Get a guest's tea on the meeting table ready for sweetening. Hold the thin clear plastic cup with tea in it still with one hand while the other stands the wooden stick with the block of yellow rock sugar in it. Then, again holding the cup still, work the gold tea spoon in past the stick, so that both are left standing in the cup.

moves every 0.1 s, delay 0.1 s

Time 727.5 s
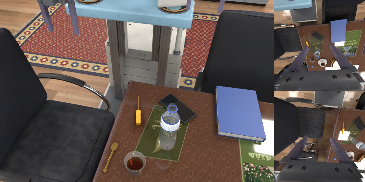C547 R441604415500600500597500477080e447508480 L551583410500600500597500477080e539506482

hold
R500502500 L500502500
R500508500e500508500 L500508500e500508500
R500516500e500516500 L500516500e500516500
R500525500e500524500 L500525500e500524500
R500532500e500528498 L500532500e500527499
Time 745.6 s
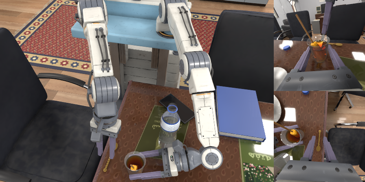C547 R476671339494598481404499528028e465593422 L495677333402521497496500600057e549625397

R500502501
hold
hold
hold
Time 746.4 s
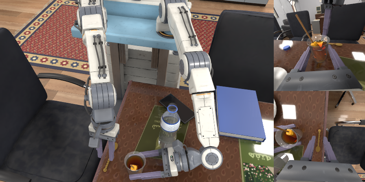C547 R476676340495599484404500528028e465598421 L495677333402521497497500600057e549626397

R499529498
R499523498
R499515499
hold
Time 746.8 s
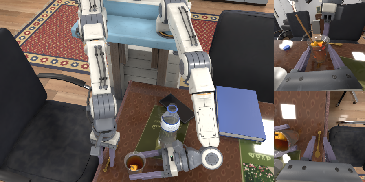C547 R475685339495599484404500528028e465604419 L495677333402521497496500600057e549625397

hold
hold
hold
R500500500500500500472
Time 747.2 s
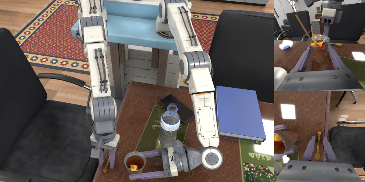C547 R475687339495599484404500528028e465605419 L495677333402521497496500600057e549626397

hold
hold
hold
R500495500
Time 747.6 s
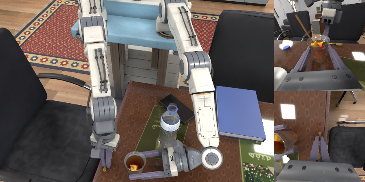C547 R475687339495599484404500528005e465606419 L495677333402521497496500600057e549625397

R500485500499500501500
R501475499496500502500
R503467498491500505500
R506465498487500507500
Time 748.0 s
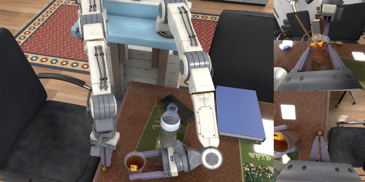C547 R475683339495598482404500528005e465602420 L495677333402521497497500600057e549625397

R508464497483499509500
R511464496480499510500
R513464495479498511500
R515464495479498511500
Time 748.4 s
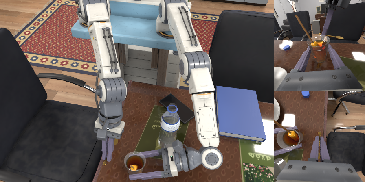C547 R477672338486593466404496528005e468586425 L495677333402521497497500600057e549626397

R517465495479497511500
R518465495478496510500
R519466495478495509500
R520466495478494508500
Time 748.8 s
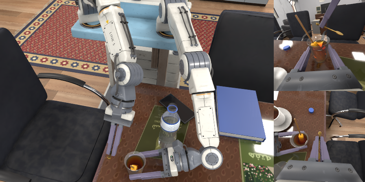C547 R483660336476579443404490527005e475574434 L495677333402521497497500600057e549626397

R521467495478494508500
R521469495478493507500
R521471495478492506500
R520473495478490504500
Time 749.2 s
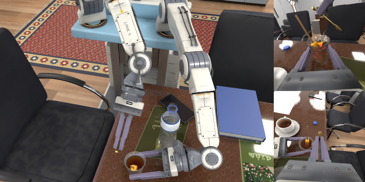C547 R489650335475561425403488523005e479570438 L495677333402521497497500600057e549626397

R519476496479489502500
R518479496479488500500
R517482496479488499500
R515486496479488497500
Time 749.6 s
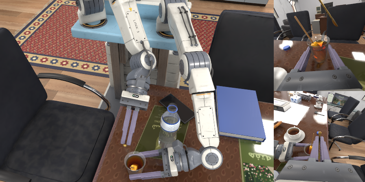C547 R494642333483541410402489514005e480569440 L495677333402521497497500600057e549626397

R513489496479487495500
R511493496480487494500
R509498494482488494500
R508502494486491495500
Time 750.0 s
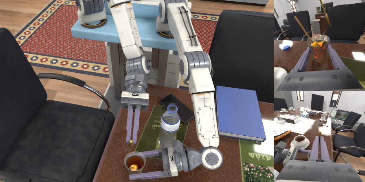C547 R498639332496520402400496503005e479572437 L495677333402521497497500600057e549625397

hold
R502501498496497498500
hold
hold
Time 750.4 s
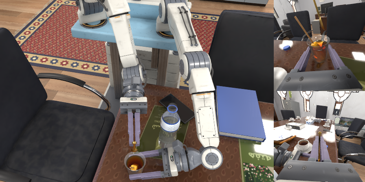C547 R500640331503511401400500497005e479575435 L495677333402521497496500600057e549625397

hold
hold
R500504500
R500508500
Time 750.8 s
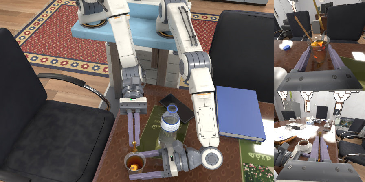C547 R499640331504511401400500496005e479575435 L495677333402521497496500600057e549625397

R500515500
R500520499
R500524499
R500526499
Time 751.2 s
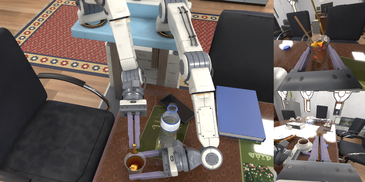C547 R500645330503511401400500496005e479579433 L495677333402521497496500600057e549625397

R500526500
R500526500
R500525500
R501522499
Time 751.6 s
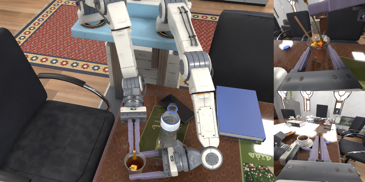C547 R499653330503511401400500497005e481585430 L495677333402521497496500600057e549625397

R501517498
R500514498
R500510497
R500510496
